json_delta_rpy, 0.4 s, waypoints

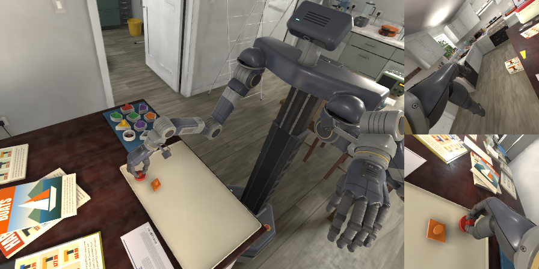R 638 -214 38, 0 0 -100, 98 -22 0, 10, tips 15 32 124, 24 57 125, 6 57 125, -10 40 65, -21 40 58. L 489 382 409, 40 15 -91, -85 -31 -42, 96, tips 15 12 123, 21 -106 124, 4 -106 125, -13 -107 122, -28 -104 102. Base. Camera 880 356 821, -53 -52 -67, -77 63 12

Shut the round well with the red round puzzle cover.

{"right": {"position": {"x": -20.4, "y": -70.9, "z": 33.2}, "grip": 0.00, "thumb": {"thumb_x": 1.3, "thumb_y": 13.4, "thumb_z": -4.2}, "index": {"index_x": -1.7, "index_y": -8.6, "index_z": -3.0}, "middle": {"middle_x": -0.6, "middle_y": -8.7, "middle_z": -3.7}, "ring": {"ring_x": 0.0, "ring_y": 0.0, "ring_z": -4.1}, "little": {"little_x": 0.3, "little_y": 0.0, "little_z": -3.6}}, "left": {"position": {"x": -0.2, "y": -0.2, "z": 0.2}}, "base": {"forward": -0.3, "left": -0.5, "turn_left": 0.0}}
